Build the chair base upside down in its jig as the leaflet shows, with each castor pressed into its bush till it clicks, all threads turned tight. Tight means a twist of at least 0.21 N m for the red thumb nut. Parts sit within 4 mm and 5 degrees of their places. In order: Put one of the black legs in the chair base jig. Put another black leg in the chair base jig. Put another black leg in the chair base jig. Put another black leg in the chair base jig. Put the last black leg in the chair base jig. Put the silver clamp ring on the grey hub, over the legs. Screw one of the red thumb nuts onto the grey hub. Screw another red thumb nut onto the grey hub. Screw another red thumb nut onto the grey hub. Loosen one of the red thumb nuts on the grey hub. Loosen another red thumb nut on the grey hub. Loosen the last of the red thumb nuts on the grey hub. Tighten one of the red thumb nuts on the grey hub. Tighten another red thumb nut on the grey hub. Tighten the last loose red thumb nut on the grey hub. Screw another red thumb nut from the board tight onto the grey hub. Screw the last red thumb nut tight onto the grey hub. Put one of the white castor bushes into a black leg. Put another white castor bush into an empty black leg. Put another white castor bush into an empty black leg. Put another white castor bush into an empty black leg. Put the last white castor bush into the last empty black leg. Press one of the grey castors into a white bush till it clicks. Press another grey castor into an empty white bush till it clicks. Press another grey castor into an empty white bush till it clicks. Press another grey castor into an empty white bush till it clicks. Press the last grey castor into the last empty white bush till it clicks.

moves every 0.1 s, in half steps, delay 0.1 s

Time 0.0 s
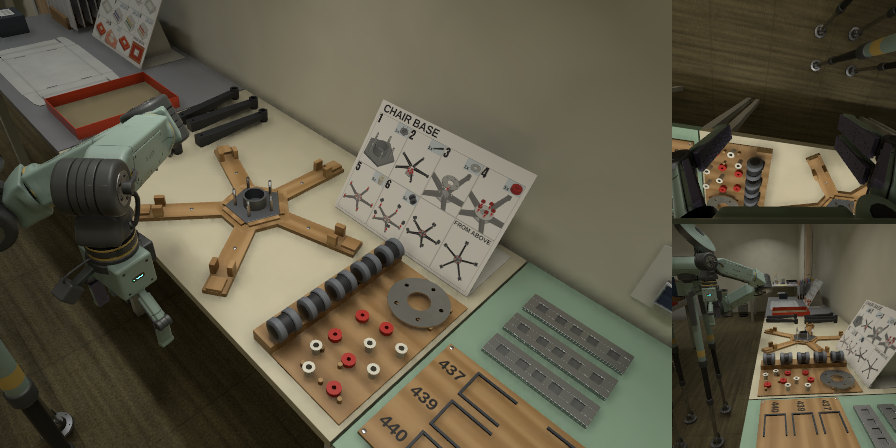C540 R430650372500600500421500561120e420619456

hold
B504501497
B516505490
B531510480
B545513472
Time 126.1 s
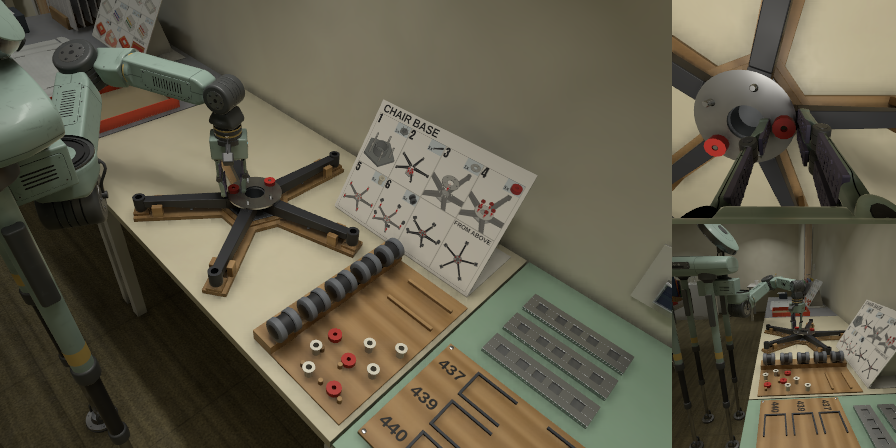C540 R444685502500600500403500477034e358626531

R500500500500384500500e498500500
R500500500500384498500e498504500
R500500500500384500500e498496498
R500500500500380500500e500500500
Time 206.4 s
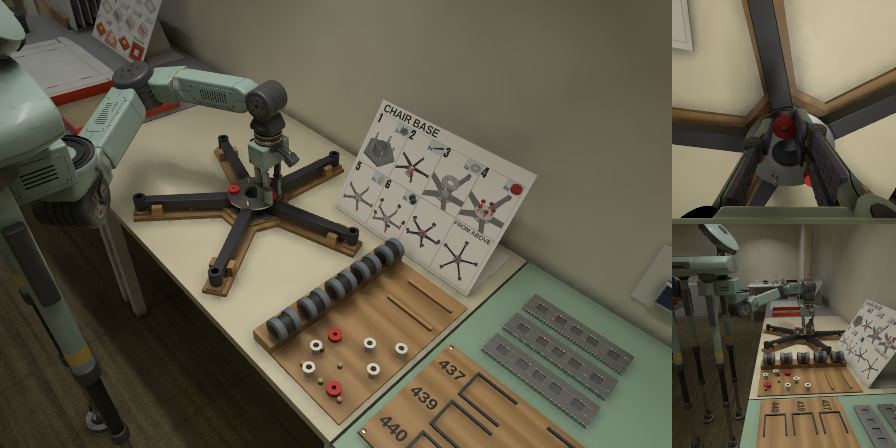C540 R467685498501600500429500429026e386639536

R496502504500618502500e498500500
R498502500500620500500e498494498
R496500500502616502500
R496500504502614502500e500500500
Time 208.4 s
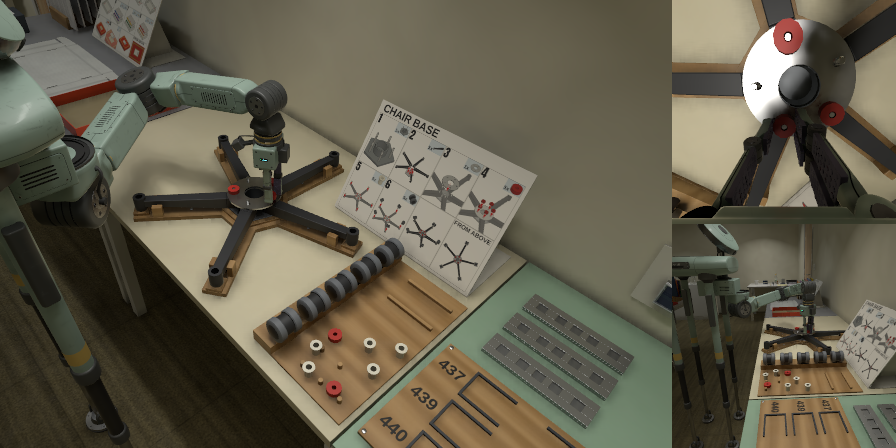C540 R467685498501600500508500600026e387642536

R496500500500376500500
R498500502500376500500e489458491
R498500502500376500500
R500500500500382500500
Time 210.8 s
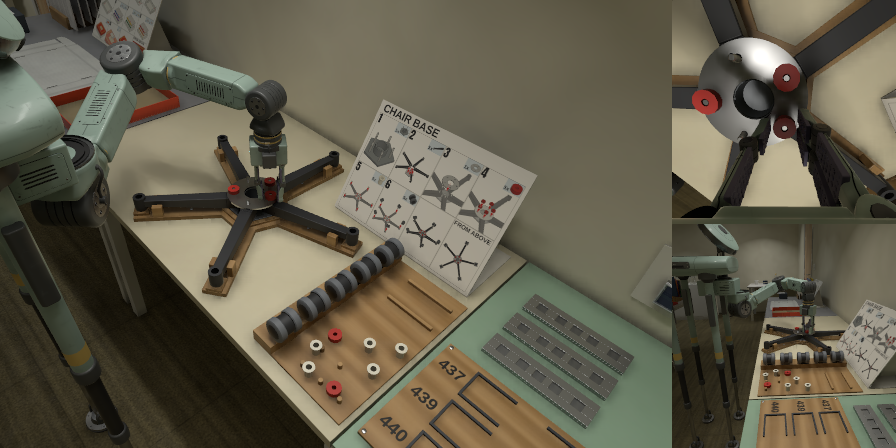C540 R467686498500600500597500524034e383626532

R500498500500482500500
R500500500500544500500e503522508
R500500500500588500500
R500500500500610500500
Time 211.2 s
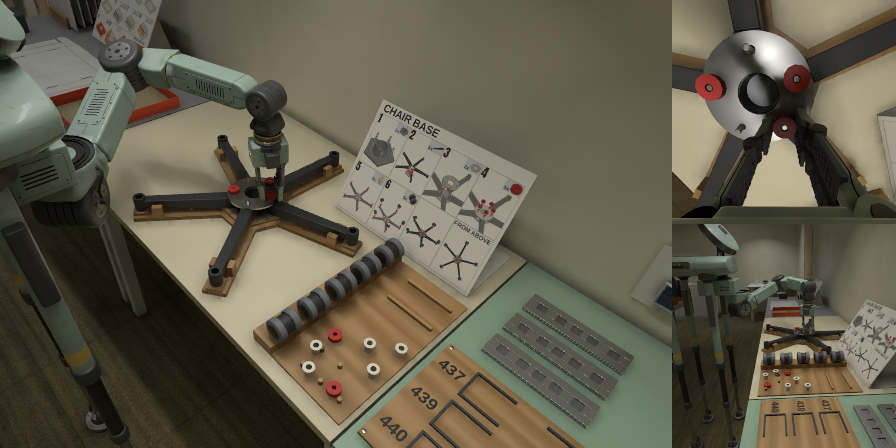C540 R467686498500600500597500525027e383624532

R500500500500616500500
R498500498500616500500
R498500498500618502500
R498500500500620500500e509540509
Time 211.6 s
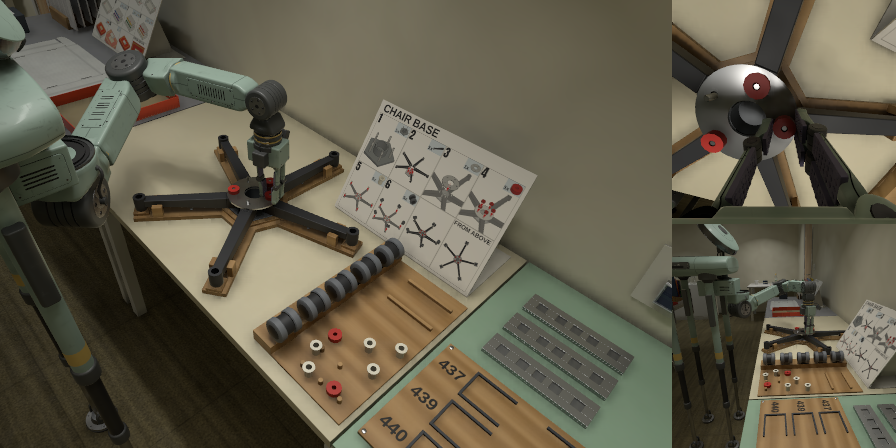C540 R467685498500600500591500458027e384632534

R498500500500618500500
R496500498500618500500
R498500500502618502500e504500500
R500500500500618502500
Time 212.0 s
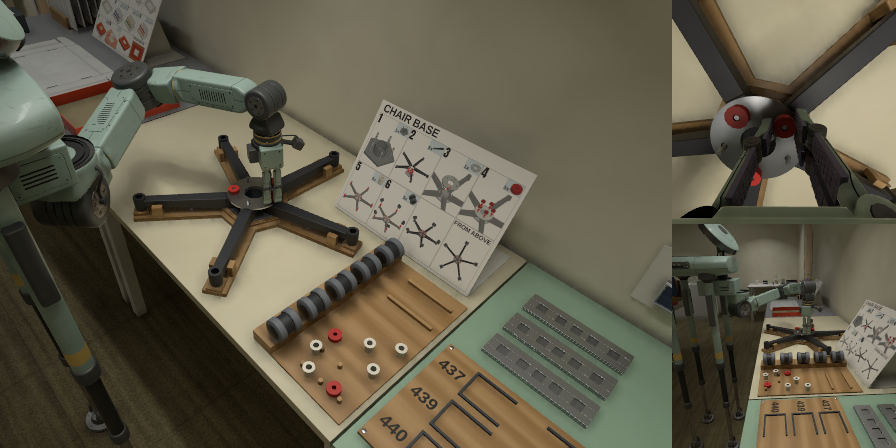C540 R467685498501600500523500403027e385639536

R498500500500618502500e502500500
R496500502500618502500e496496500
R498502502502618500500
R498500500502616500500e502502500
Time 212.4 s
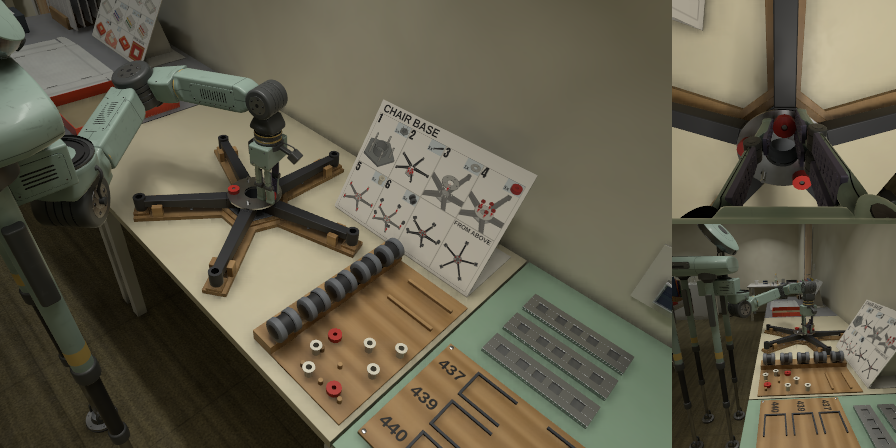C540 R467685498500600500445500417027e386638536

R496502502500618502500e496490498
R496502504500616502500
R498502500502618500500e500510502
R496502500502618502500e500492498
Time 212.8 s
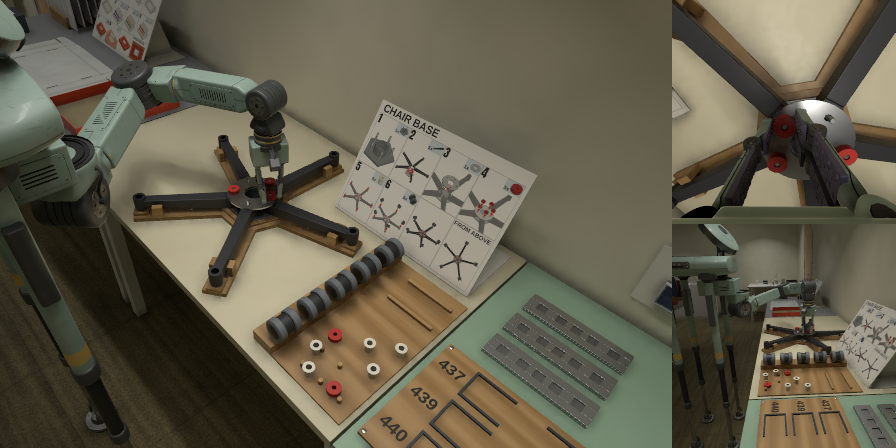C540 R467685498501600500402501483027e386638536

R496500502500616502500
R498500504500614502500
R498500502500618500500e498500500
R496500502500618500500e498492498
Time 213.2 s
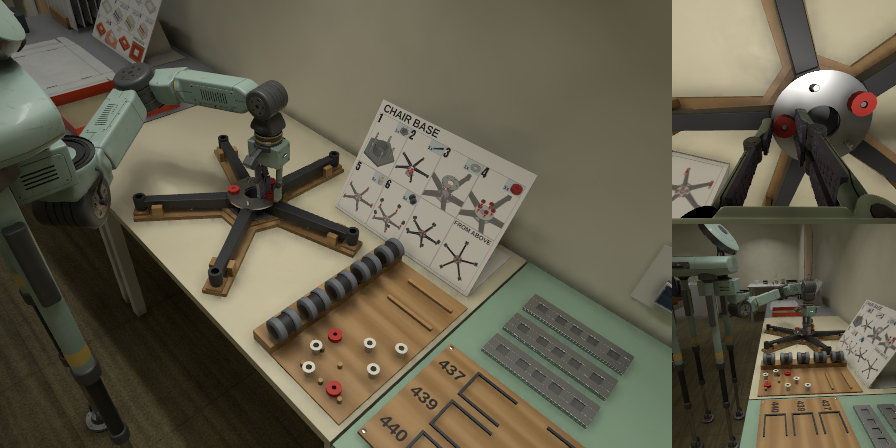C540 R467685498500600500419500558027e386640536

R498500504502616500500
R500500504502618500500
R498500502500612502500
R498500504502588502500
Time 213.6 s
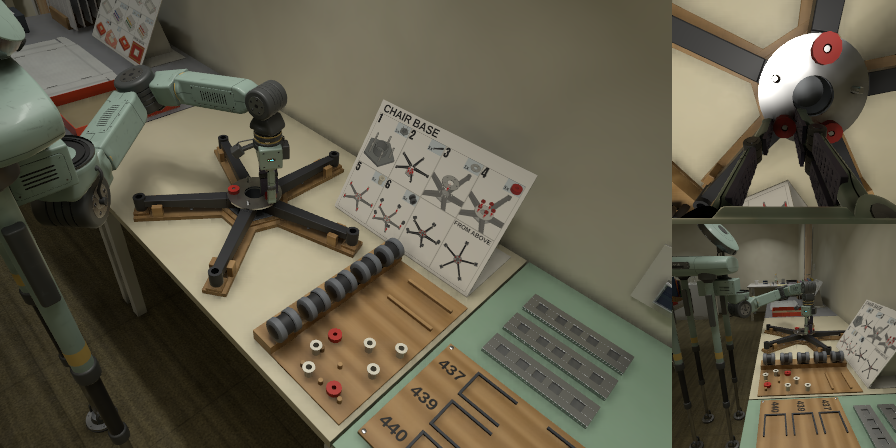C540 R467685498500600499486501599027e386641536

R500500504502560500500
R500500502502534498500
R502500502500522498500
hold
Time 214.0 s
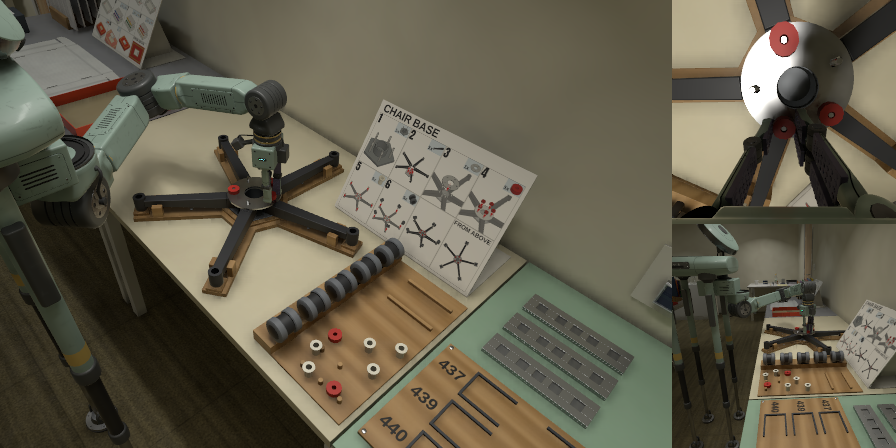C540 R467685498500600500521500598027e387644536

R500500502500508500500
hold
hold
R500500502502504500510
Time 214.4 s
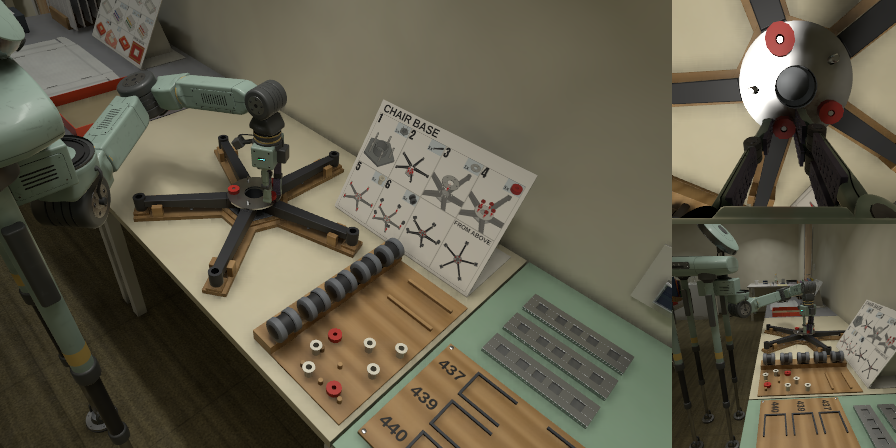C540 R467685498500600499525500597026e387645536

hold
hold
hold
hold
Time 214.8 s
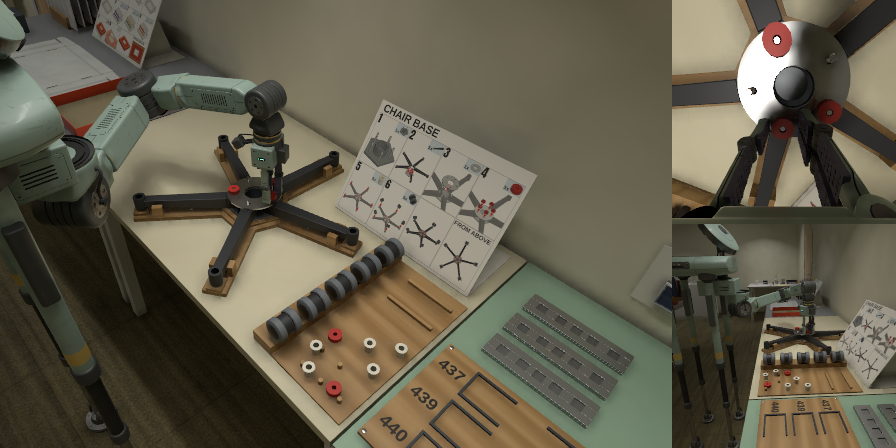C540 R467685498500600500526500596037e387645536

hold
R500500500500500500463
hold
hold
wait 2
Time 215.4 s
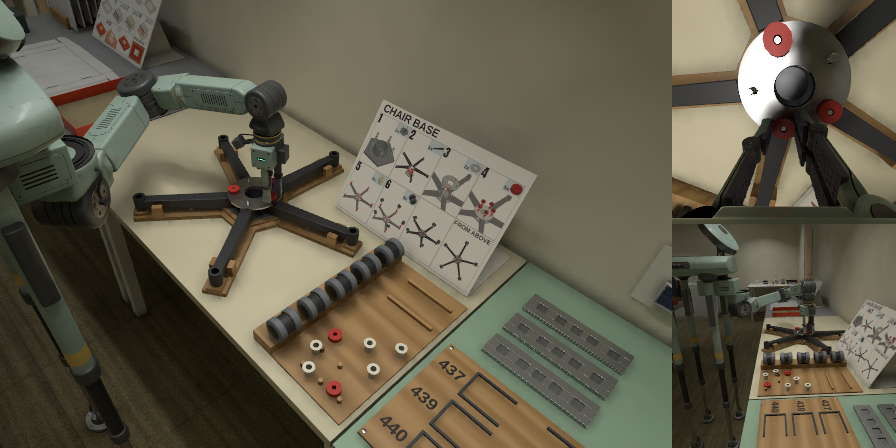C540 R466685498500600500527500596028e387645536

hold
hold
hold
hold
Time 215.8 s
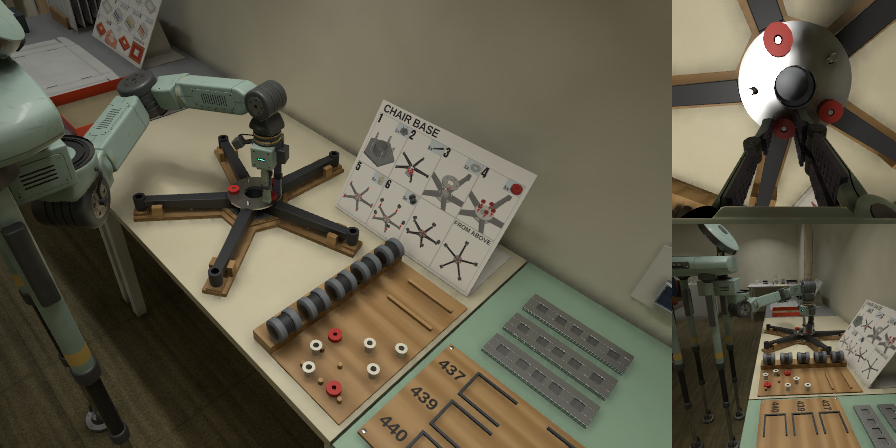C540 R466685498500600500527500596027e387645536

hold
R502500502500484500500
R502500502500464500500
R502500502500432500500
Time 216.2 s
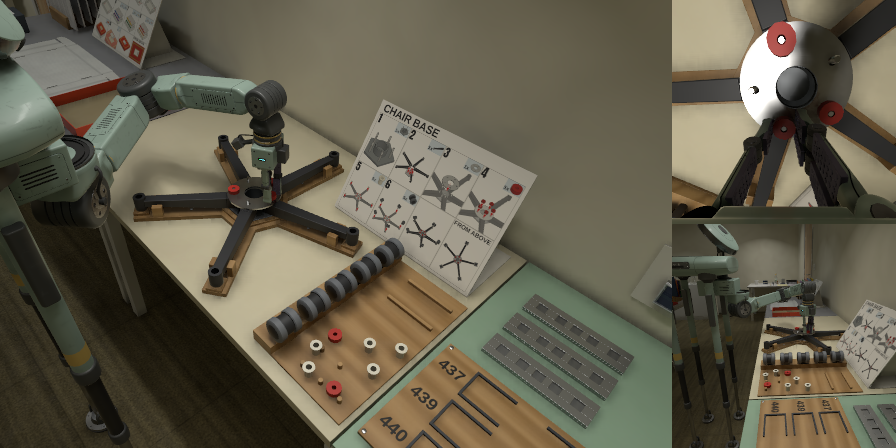C540 R467685498500600500520500598026e387645536

R500500502500406500500
R500500502500388500500
R498500502500382500500
R496500502502382502500
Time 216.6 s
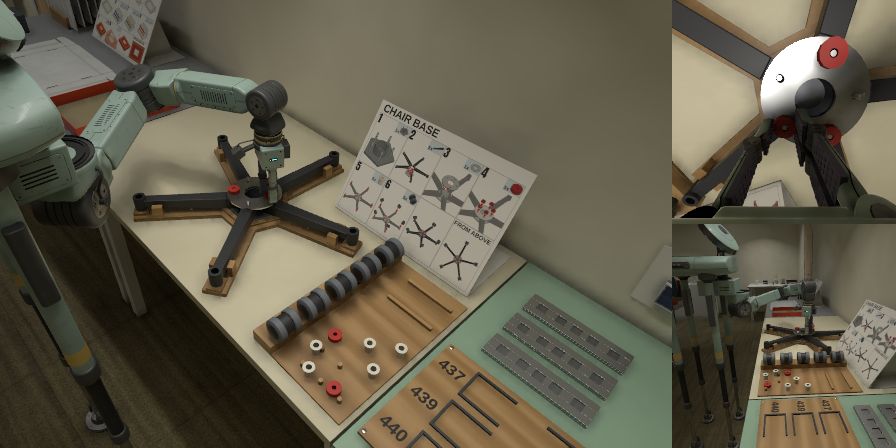C540 R467685498500600499458501591027e386641536

R496500500500382502500
R498500500500386500500
R498500502500384500500
R496500500500384502500
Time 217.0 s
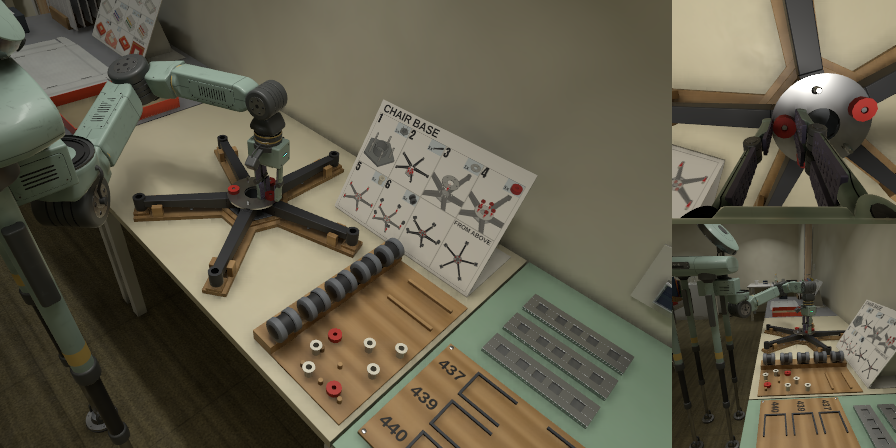C540 R467685498501600500406501534027e385634535

R496500498500386502500
R498500500500384500500
R498500502500384502500e497482494
R498500500500386500500
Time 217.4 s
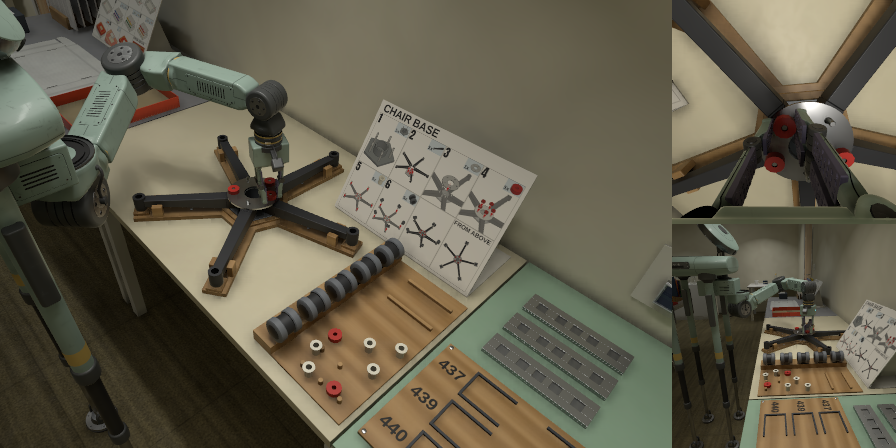C540 R467685498500600500410500457027e383627533

R498500498500394498510e496494498
R500500500500428500509
R500500500500468500500
hold
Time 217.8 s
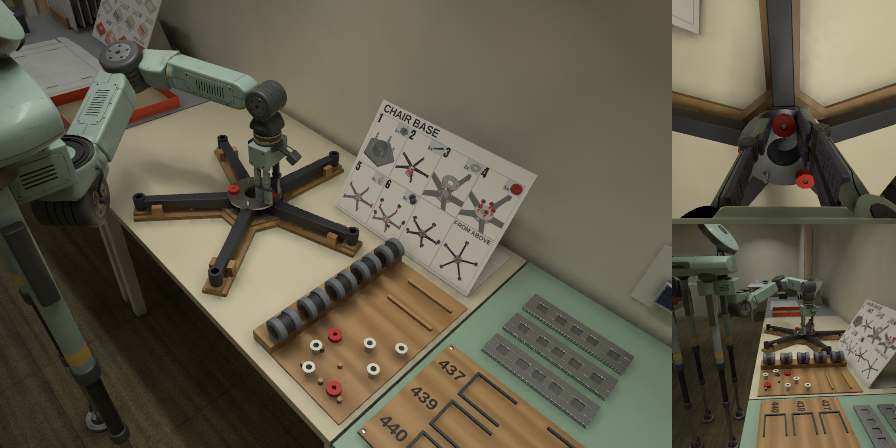C540 R467686498500600500450500413036e383625532

Re500508502
hold
hold
hold
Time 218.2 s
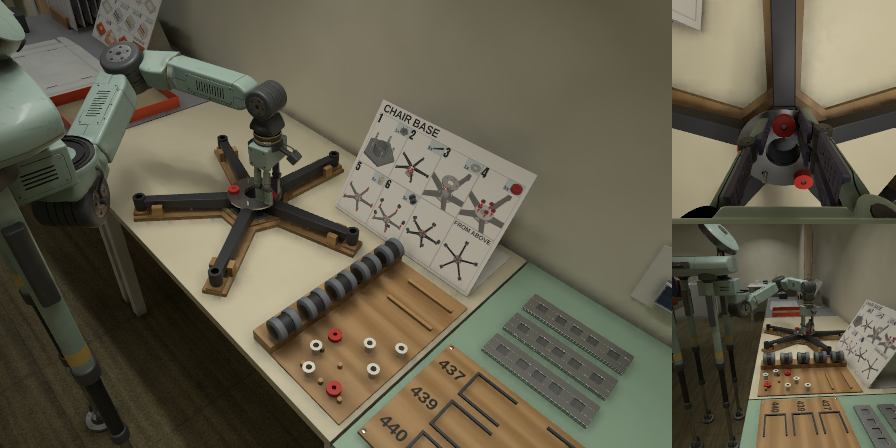C540 R467685498500600500451500413036e383626532

hold
R500490500
R500480500
R500474500500502500500
R500476502500506500500
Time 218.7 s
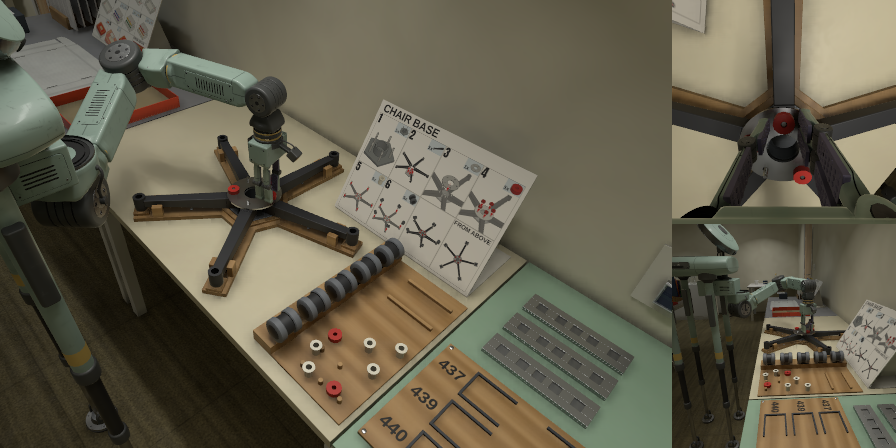C540 R467683498500600500451500413036e383625532

R500486504500520500500
R499494508500538500500
R499500510500560500500
R498500514500580500500
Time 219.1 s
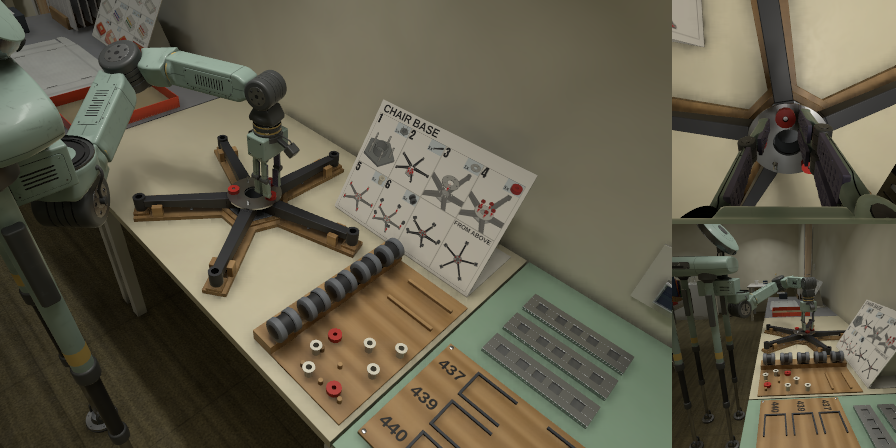C540 R467680499500600500439500420036e383625532

R498502516500590500500
R498500518500594500500
R500500518500592500500
R500500516500594500500e501522506
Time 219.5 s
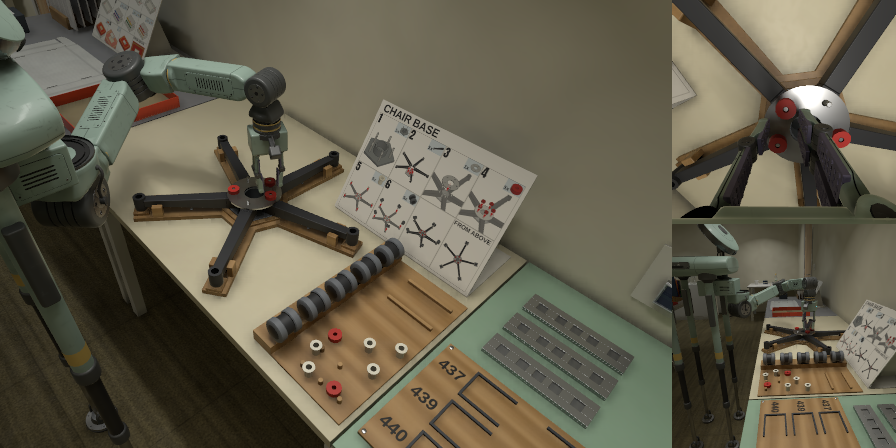C540 R466680502500600500405500469036e382632534

R498500516502594500500e494494499
R498500518502594500500e494494499
R498500518500592500500e496510502
R498502516500592500500e494502501
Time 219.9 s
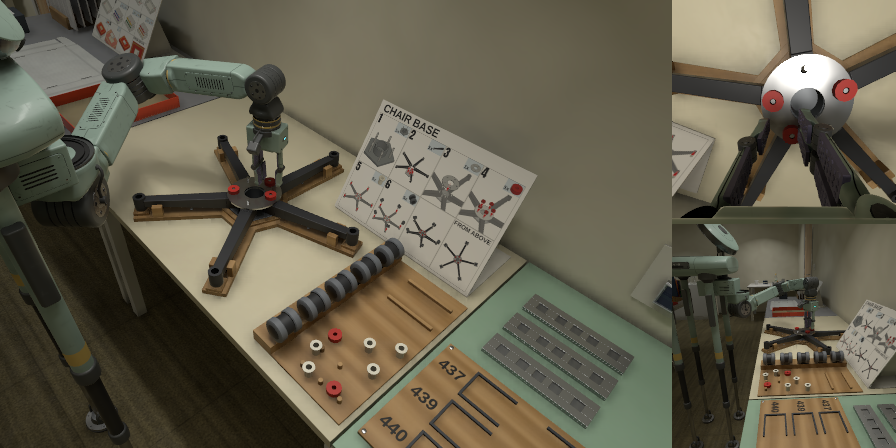C540 R466680506500600500406500535036e382634535

R498500516500594500500e492494499
R498498518502594500500
R498500518500594500500e492500501
R498502516500588500500e494494499
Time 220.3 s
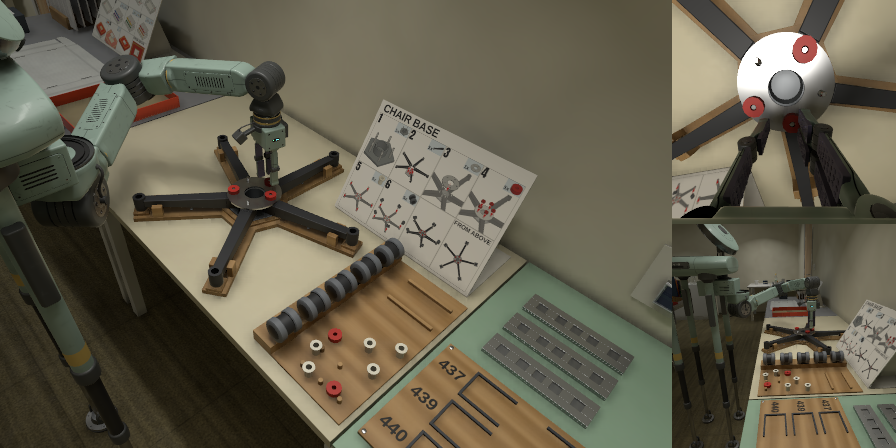C540 R466680510500600500454500589036e380635535

R498500514502576500500e496496498
R499502510500558500500
R501510506500536500500
R500518502500518500500
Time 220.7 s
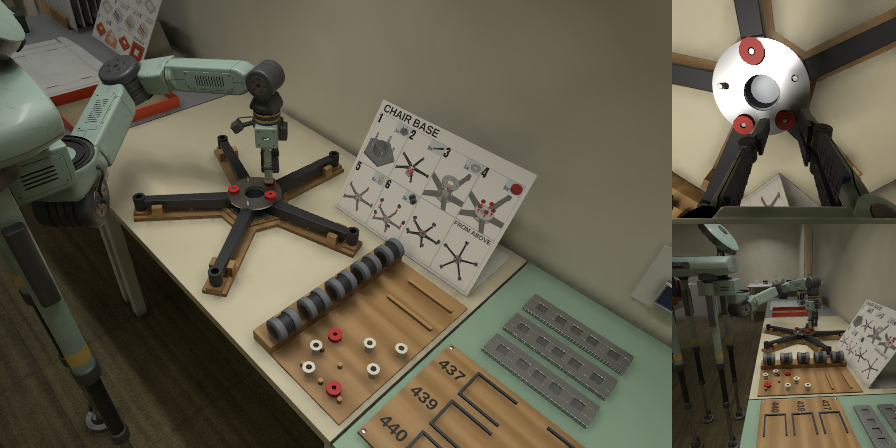C540 R465681512500600499502501600036e379636535

R500524500
R500524500
R500516500
R500506500
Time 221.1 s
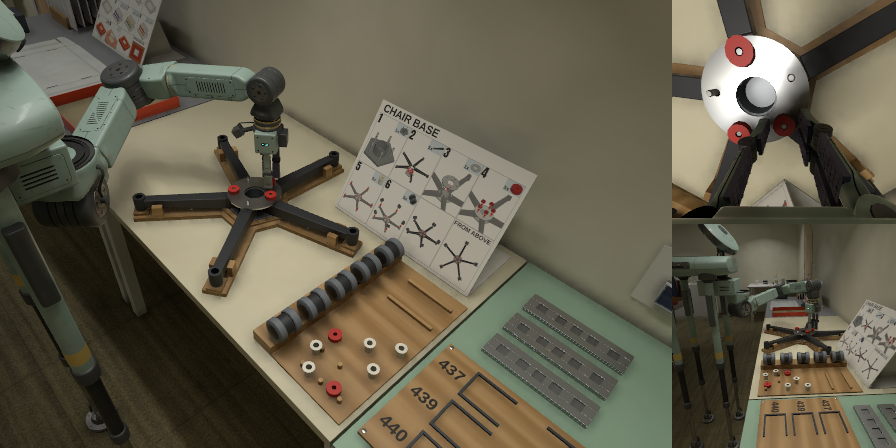C540 R465685512500600500507500600036e379638536

hold
hold
R500500500500500500464
hold
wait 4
